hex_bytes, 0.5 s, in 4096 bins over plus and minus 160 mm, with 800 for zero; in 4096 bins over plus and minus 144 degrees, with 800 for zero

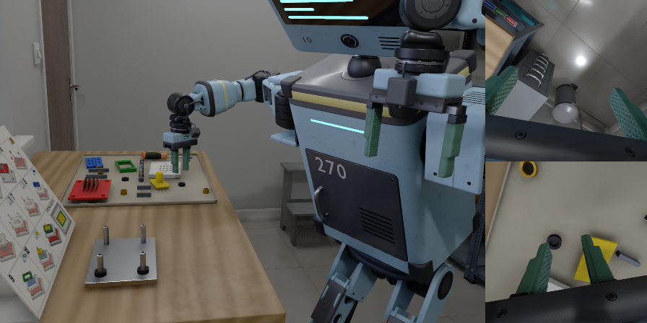R -183 417 1414, 1 100 -1, -60 0 -80, 37. L 241 153 623, 0 100 0, 60 0 -80, 110. Base. Camera 491, 1 26 96, 100 -5 0

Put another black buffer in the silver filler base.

7D378F80C7FF7FB809AAD800800800800800800000800800800
